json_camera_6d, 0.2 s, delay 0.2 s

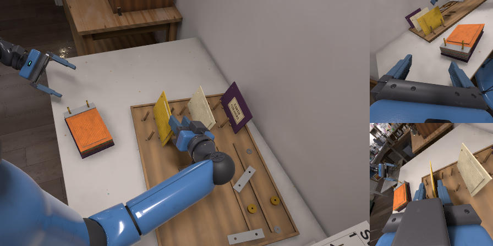R -18 -4 773, -42 -48 77, 86 5 51, 32. L -399 -142 879, 86 42 28, -41 91 -9, 94. Base. Camera 758, 11 -57 -81
{"right": {"position": [-0.018, -0.004, 0.773], "rotation": [0.283, -0.876, -0.391, 0.861, 0.052, 0.506], "gripper": 0.032}, "left": {"position": [-0.399, -0.142, 0.879], "rotation": [0.290, 0.032, -0.957, -0.410, 0.907, -0.094], "gripper": 0.094}, "base": [0.000, 0.000, 0.000]}

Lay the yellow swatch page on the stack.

{"right": {"position": [-0.024, -0.002, 0.783], "rotation": [0.283, -0.877, -0.388, 0.861, 0.055, 0.505], "gripper": 0.024}, "left": {"position": [-0.399, -0.142, 0.879], "rotation": [0.290, 0.032, -0.957, -0.410, 0.907, -0.094], "gripper": 0.094}, "base": [0.000, 0.000, 0.000]}
